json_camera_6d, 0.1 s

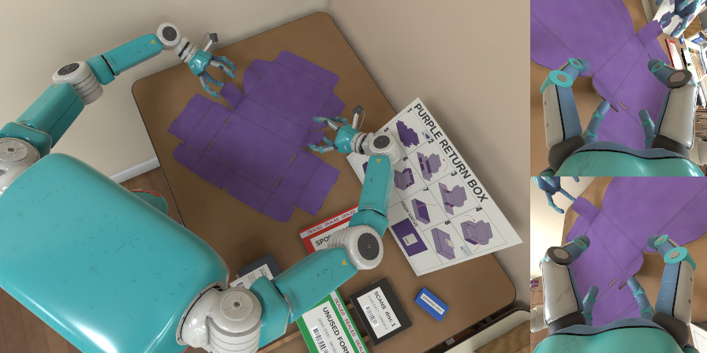R 178 -137 1016, -64 -31 70, 44 60 67, 71, tips 0 -56 124, 56 0 123, 0 28 121, -56 0 123. L -131 -313 1076, 76 51 40, 50 -7 -86, 72, tips 0 57 123, 57 0 123, 0 -29 121, -57 0 123. Base. Camera 1018, -1 -33 -94
{"right": {"position": [0.178, -0.137, 1.016], "rotation": [0.629, -0.736, 0.251, 0.436, 0.601, 0.670], "gripper": 0.071, "thumb": [0.000, -0.056, 0.124], "index": [0.056, 0.000, 0.123], "middle": [0.000, 0.028, 0.121], "ring": [-0.056, 0.000, 0.123]}, "left": {"position": [-0.131, -0.313, 1.076], "rotation": [0.411, -0.860, 0.304, 0.501, -0.066, -0.863], "gripper": 0.072, "thumb": [0.000, 0.057, 0.123], "index": [0.057, 0.000, 0.123], "middle": [0.000, -0.029, 0.121], "ring": [-0.057, 0.000, 0.123]}, "base": [0.000, 0.000, 0.000]}

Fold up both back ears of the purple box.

{"right": {"position": [0.177, -0.137, 1.018], "rotation": [0.628, -0.737, 0.250, 0.430, 0.597, 0.677], "gripper": 0.089, "thumb": [0.000, -0.056, 0.123], "index": [0.057, 0.000, 0.123], "middle": [0.000, 0.048, 0.125], "ring": [-0.056, 0.000, 0.123]}, "left": {"position": [-0.129, -0.311, 1.078], "rotation": [0.410, -0.859, 0.306, 0.492, -0.074, -0.868], "gripper": 0.091, "thumb": [0.000, 0.057, 0.124], "index": [0.057, 0.000, 0.124], "middle": [0.000, -0.049, 0.125], "ring": [-0.057, 0.000, 0.124]}, "base": [0.000, 0.000, 0.000]}
